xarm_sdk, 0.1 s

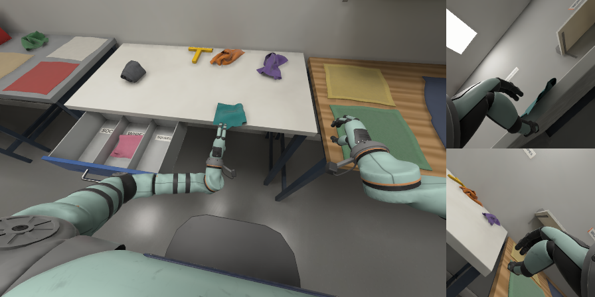R 480 -265 928, 58 0 -82, 82 1 58, 25, tips 12 21 104, 18 58 105, 3 58 105. L 507 87 815, 97 0 -26, -26 0 -97, 57, tips 13 -5 104, 18 -74 105, 3 -74 105. Base. Head 10 50. Camera 157 12 1305, 49 11 -87, 17 -98 -3
right.set_servo_cartesian([479.6, -265.0, 928.1, 144.8, 0.1, 90.3])
right.set_gripper_position(265)
right.move_thumb(12.3, 20.8, 104.5)
right.move_index(18.2, 58.5, 105.3)
right.move_middle(3.1, 58.5, 105.3)
left.set_servo_cartesian([507.0, 86.6, 814.5, -105.1, 0.0, -89.8])
left.set_gripper_position(599)
left.move_thumb(12.5, -4.7, 104.3)
left.move_index(17.9, -74.2, 105.4)
left.move_middle(3.3, -73.9, 104.8)
base.move(0.0, 0.0, 0.0)
head.move(10.0, 50.0)

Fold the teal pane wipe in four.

right.set_servo_cartesian([479.8, -265.2, 928.0, 144.8, 0.1, 90.3])
right.set_gripper_position(267)
right.move_thumb(12.4, 20.8, 104.5)
right.move_index(18.1, 58.2, 105.3)
right.move_middle(3.2, 57.8, 105.2)
left.set_servo_cartesian([520.3, 85.5, 813.6, -105.1, -0.1, -89.8])
left.set_gripper_position(548)
left.move_thumb(12.5, -7.7, 104.3)
left.move_index(17.9, -72.2, 105.4)
left.move_middle(3.3, -72.0, 104.8)
